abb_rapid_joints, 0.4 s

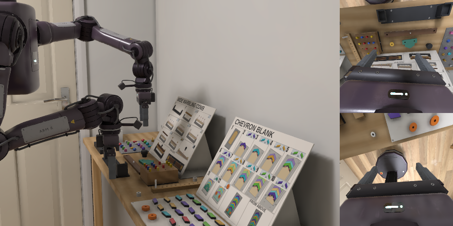R joints -12 1 -18 117 -9 -106 27, 360 -104 124, 0 0 -100, 0 -100 0, 110. L joints 100 47 -116 92 -71 6 135, 506 275 206, 0 0 -100, 0 100 0, 110. Torso joints 850. Base. Camera 326 -1436 531, 16 97 -17, 99 -17 -1
T_ROB_R: MoveAbsJ [-11.7,1.0,-18.0,117.3,-9.2,-106.1,26.7], vmax, fine, tool0;
T_ROB_R: g_MoveTo 110.0;
T_ROB_L: MoveAbsJ [100.2,46.9,-116.2,92.0,-71.1,6.3,134.5], vmax, fine, tool0;
T_ROB_L: g_MoveTo 110.0;
Set_torso [850.3];
Set_base [0.0,0.0,0.0];

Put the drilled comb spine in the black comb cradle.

T_ROB_R: MoveAbsJ [-11.7,1.4,-18.9,117.6,-9.2,-106.2,27.6], vmax, fine, tool0;
T_ROB_L: MoveAbsJ [100.3,47.8,-116.3,92.6,-71.0,6.1,134.2], vmax, fine, tool0;
Set_base [58.1,-90.7,0.1];
